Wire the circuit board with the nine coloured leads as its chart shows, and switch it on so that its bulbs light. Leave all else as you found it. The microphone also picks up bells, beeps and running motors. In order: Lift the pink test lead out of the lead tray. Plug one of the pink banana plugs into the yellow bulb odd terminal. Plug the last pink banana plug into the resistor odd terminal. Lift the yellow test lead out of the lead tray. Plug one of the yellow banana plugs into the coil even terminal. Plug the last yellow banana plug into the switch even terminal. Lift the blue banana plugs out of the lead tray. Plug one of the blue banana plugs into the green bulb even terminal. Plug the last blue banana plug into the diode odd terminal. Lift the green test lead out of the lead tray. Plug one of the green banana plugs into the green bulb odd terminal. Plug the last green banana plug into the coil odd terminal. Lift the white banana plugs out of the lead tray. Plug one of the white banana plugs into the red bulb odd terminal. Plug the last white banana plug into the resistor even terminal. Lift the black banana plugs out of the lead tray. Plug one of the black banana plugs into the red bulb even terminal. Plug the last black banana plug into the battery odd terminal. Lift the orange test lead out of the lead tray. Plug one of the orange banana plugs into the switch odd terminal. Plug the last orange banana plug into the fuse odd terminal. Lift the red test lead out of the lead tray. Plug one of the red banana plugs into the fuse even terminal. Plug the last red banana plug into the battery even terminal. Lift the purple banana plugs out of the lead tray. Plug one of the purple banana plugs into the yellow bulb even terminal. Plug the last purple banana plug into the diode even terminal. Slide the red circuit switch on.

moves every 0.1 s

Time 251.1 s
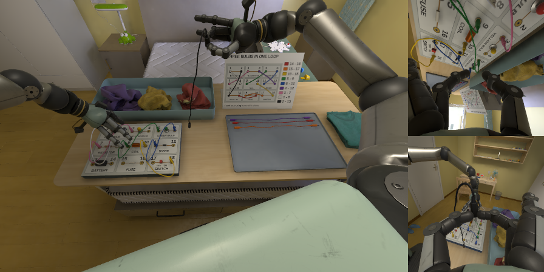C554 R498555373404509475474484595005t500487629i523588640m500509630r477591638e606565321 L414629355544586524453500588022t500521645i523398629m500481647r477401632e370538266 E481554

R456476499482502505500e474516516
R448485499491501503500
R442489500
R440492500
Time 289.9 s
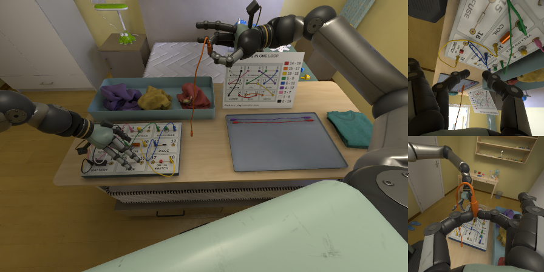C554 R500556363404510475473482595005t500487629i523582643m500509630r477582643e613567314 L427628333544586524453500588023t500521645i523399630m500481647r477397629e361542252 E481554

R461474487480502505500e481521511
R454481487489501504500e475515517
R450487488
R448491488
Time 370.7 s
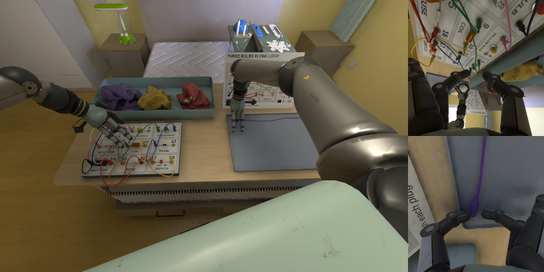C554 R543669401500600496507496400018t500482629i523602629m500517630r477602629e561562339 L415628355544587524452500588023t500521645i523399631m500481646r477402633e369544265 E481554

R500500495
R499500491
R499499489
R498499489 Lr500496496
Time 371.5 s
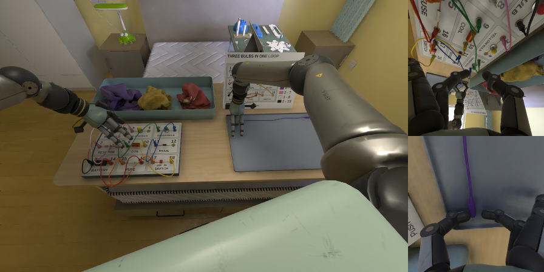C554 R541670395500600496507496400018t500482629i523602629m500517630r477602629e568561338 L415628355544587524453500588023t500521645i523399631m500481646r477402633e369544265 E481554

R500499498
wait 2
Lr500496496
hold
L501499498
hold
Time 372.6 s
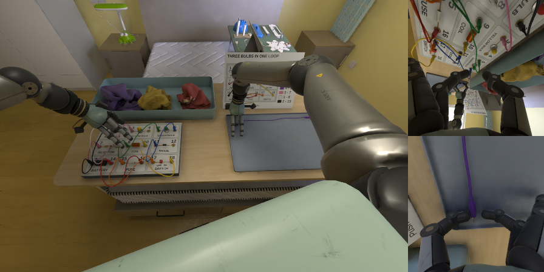C554 R541671395500600496507496400017t500482629i523602629m500517630r477602629e568561338 L415628355544587524452500588023t500521645i523399631m500481646r477400632e369544265 E481554

R499501503t500505500m500495500
Rt500505500 L500499499r500496497
Rt500504500m500495500 Lr500498498
Rt500503500m500495500 Lr500496497
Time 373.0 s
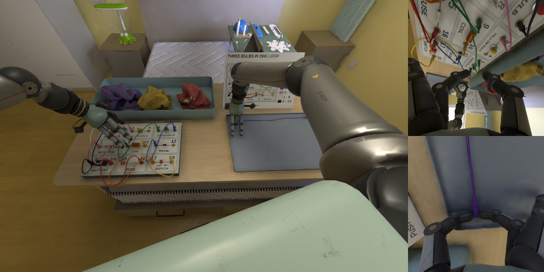C554 R541671396500600496507496400007t500486629i523602629m500512631r477602629e566561338 L415628355544587524453500588023t500521645i523399631m500481646r477399630e369544265 E481554

Rt500499500m500495500 Lr500498498
Rt500500499i500499501m500498499r500499501 Lr500499499
Rt500502498i500494505m500496497r500497503
Rr500494505 Lr500498498
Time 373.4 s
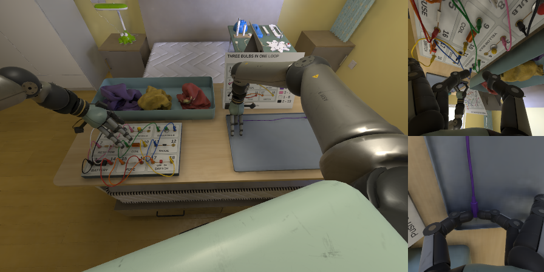C554 R541671396500600496507496400006t500486629i523600632m500509630r477601631e566561339 L415628355544587524452500588023t500521645i523399631m500481646r477399631e369544265 E481554

Rt500504498i500494505m500496498r500494505 Li500498498
Ri500494505r500494505
Ri500494505r500494505
Ri500494505r500493505
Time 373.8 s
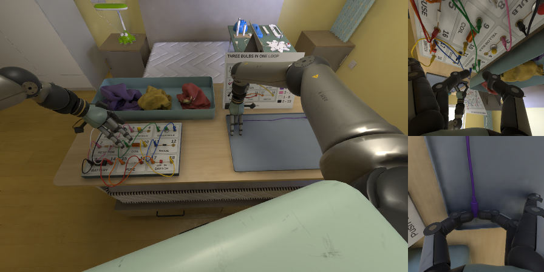C554 R541671396500600496507496400005t500487628i523593637m500510630r477594637e566561339 L415628355544587524453500588023t500521645i523399631m500481646r477399631e369544265 E481554

R501497499i500498502r500493504
R501493499500501500500m500495498r500495503
R500485498500503501500r500495503
R498477496499508503500r500494503
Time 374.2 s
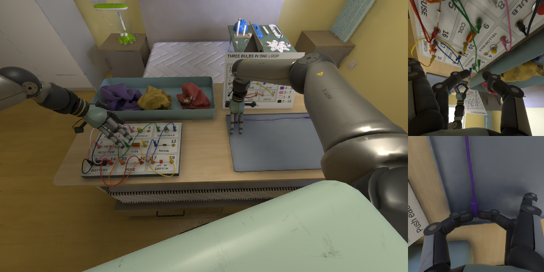C554 R541667396499600495503495400005t500487628i523590639m500510631r477587641e567560338 L415628355544587524453500588023t500521645i523399631m500481646r477399631e369544265 E481554

R496467494497516507500
R494460492494524511500
R493455491491530513500
R492453490489532514500
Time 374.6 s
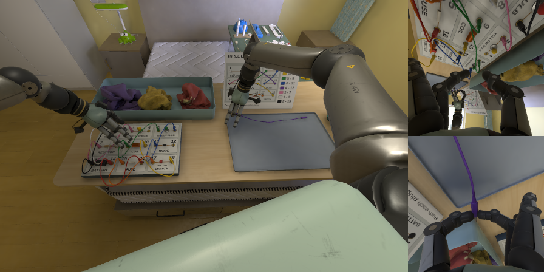C554 R538652394483598491473487405005t500487628i523590640m500509631r477582643e578554336 L415628355544587524453500588023t500521645i523399631m500481646r477399631e368544265 E481554

R491452490487532514500
R491453490485531513500e517489493
R490452490483530512500e514482494
R490452490481530512500e515484494
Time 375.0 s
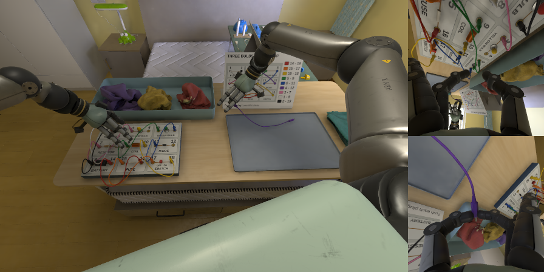C554 R532629390457589484436457437005t500487628i523590640m500509631r477582643e589548332 L415628355544587524453500588023t500521645i523399631m500481646r477399631e368544265 E481554

R491453489479529512500e515488493
R491453489478528512500e514492492
R489454489476526511500e510493493
R486455489474525511500e509498494
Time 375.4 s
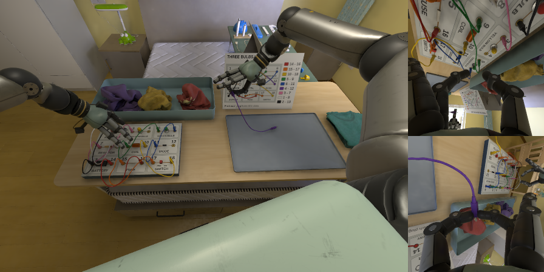C554 R527610386435573480428432485005t500487628i523590640m500509631r477582643e597544328 L415629355544587524453500588023t500521645i523399631m500481646r477399631e368544265 E481554

R482455489472523510500e506506497
R480455489471522510500e504511496
R478456488470520510500
R478455488469518510500
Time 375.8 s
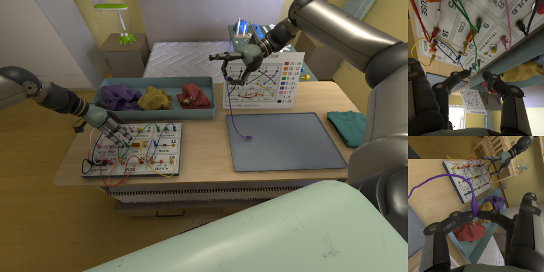C554 R518590382418553476442428538005t500487628i523590640m500510631r477582643e602548325 L415628355544587524452500588023t500521645i523399631m500481646r477399631e368544265 E482554

R479457487468516509500
R478456487466515509500
R478456488465513509500
R478456488465511509500
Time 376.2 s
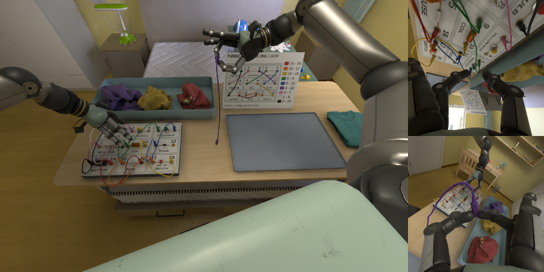C554 R508570377408529475463452579005t500487628i523590640m500510631r477582643e604556323 L415628355544587524453500588023t500521645i523399631m500481646r477399631e368544265 E481554

R477455488465509509500
R476457488465507509500
R472462490469504509500
R465468492475502507500t500503499i500501499m500494496
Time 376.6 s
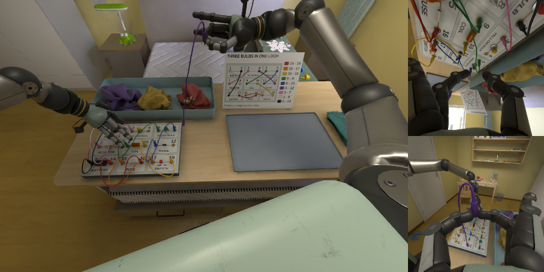C554 R498554374404507475474487596005t500487628i523590640m500510631r477582643e602570323 L415628355544587524453500588023t500521645i523399631m500481646r477399631e368544265 E481554

R455477496485502504500e471517514
R446485498493501502500e465508517
R441490499e460502518
R440492500
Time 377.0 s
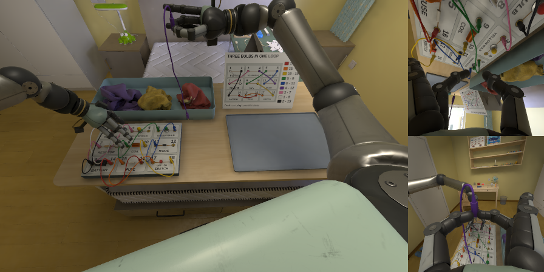C554 R477547373403500475475500597005t500487629i523587641m500509631r477582643e588574330 L415628355544587524452500588023t500521645i523399631m500481646r477399631e369544265 E481554

R440493500
R441492500
R442492500
R446494500
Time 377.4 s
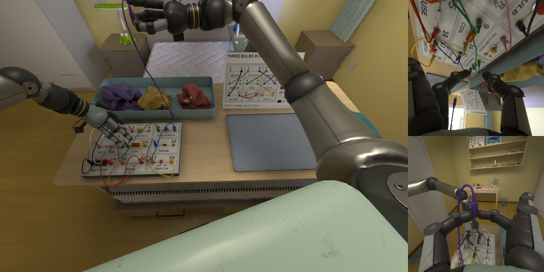C554 R448543374403500475475500597005t500487629i523587642m500509631r477582643e569571336 L415628355544587524452500588023t500521645i523399631m500481646r477399631e369544265 E481554

R458496499
R474499499500501500500
R489502499
R498503499
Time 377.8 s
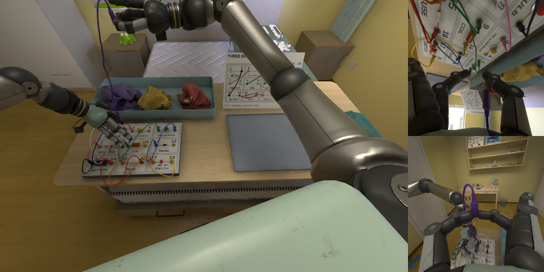C554 R438544374403500475475500597005t500487629i523587642m500509631r477582643e558569338 L415628355544587524452500588023t500521645i523399631m500481646r477399631e369544265 E482554

R502503499
R502504499
R501504499
R501504499
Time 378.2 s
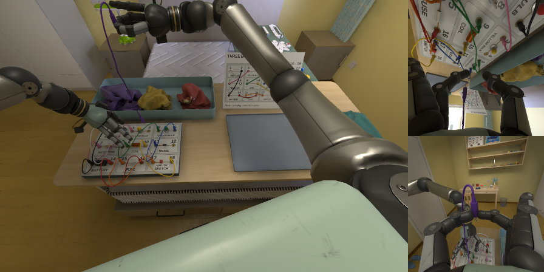C554 R438546374403500476476500597005t500487629i523587642m500509631r477582643e558570338 L415628355544587524452500588023t500521645i523399631m500481646r477399631e369544265 E481554

R501504499
R501504498
R501504498
R501504499
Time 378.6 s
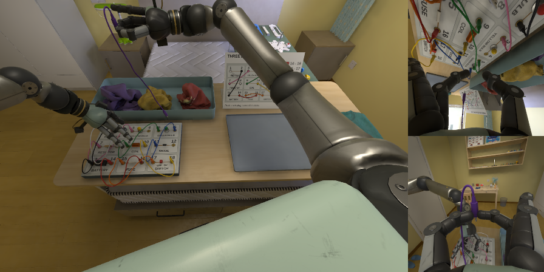C554 R438548374403500476476500597005t500487629i523587642m500509631r477582643e559571338 L415628355544587524453500588023t500521645i523399631m500481646r477399631e369544265 E481554

R501503499
R501503498
R501502498
R501501499
